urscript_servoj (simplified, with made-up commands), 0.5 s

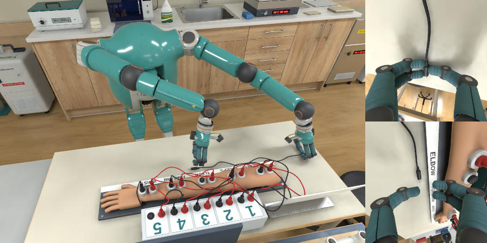R joints 121 1 -105 41 102 -81 74, 568 92 67, 18 -27 -95, 96 -16 23, 22, tips 0 -20 130, 12 19 131, -12 19 131. L joints 74 58 -38 32 62 -68 -21, 646 581 2, 25 18 -95, -96 17 -22, 5, tips 0 12 128, 12 -9 131, -12 -11 131. Torso joints 425. Base. Camera 1084 -121 780, -71 22 -67, 31 95 -1
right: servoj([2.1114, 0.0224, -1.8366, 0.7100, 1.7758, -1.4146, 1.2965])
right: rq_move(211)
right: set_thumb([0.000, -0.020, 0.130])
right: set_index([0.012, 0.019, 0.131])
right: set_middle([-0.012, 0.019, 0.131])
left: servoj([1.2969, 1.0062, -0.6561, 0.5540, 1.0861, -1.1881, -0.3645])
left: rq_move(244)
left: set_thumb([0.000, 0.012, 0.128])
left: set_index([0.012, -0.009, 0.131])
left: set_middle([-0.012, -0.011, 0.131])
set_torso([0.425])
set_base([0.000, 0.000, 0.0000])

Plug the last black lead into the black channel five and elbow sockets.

right: servoj([2.1123, 0.0239, -1.8363, 0.7120, 1.7759, -1.4146, 1.2972])
right: set_middle([-0.012, 0.020, 0.131])
left: servoj([1.0642, 1.2527, -0.5736, 1.0971, 1.1305, -1.3257, -0.0506])
left: rq_move(255)
left: set_thumb([0.000, -0.001, 0.120])
left: set_index([0.012, 0.003, 0.123])
left: set_middle([-0.012, 0.003, 0.123])
set_base([0.000, 0.000, -0.0003])
